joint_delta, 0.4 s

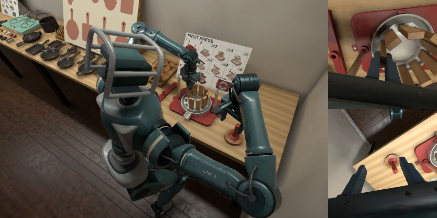R joints 154 70 -114 122 -52 110 -126, 288 -299 294, 1 1 -100, 0 100 1, 69. L joints 117 27 -113 106 -70 75 73, 422 84 124, 1 0 -100, 3 -100 0, 11. Torso joints 305. Base. Camera -122 -503 896, 33 55 -77, 80 -59 -8

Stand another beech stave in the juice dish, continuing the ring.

L497500498502495496502489 B500500500
